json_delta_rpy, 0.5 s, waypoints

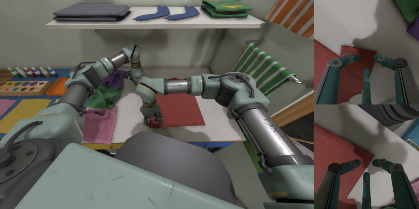R 361 146 801, 0 0 -100, -34 94 0, 34, tips 0 -25 147, 21 12 147, -22 12 147. L 610 326 800, 0 0 -100, -6 100 0, 39, tips 0 28 146, 24 -14 146, -24 -14 146. Base. Head 18 52. Camera 98 26 1313, 58 19 -79, 31 -95 0

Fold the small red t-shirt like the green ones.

{"right": {"position": {"x": 2.2, "y": -3.0, "z": -33.2}, "thumb": {"thumb_x": 0.0, "thumb_y": -0.2, "thumb_z": 0.1}, "index": {"index_x": 0.3, "index_y": 0.1, "index_z": 0.1}, "middle": {"middle_x": 0.1, "middle_y": 0.1, "middle_z": 0.3}}, "left": {"position": {"x": 3.7, "y": -0.4, "z": -33.4}, "thumb": {"thumb_x": 0.0, "thumb_y": 0.6, "thumb_z": 0.6}, "index": {"index_x": 0.3, "index_y": -0.2, "index_z": 0.1}, "middle": {"middle_x": -0.3, "middle_y": -0.1, "middle_z": 0.1}}, "base": {"forward": 0.0, "left": -0.1, "turn_left": 0.0}, "head": {"pan": -0.1, "tilt": 0.0}}
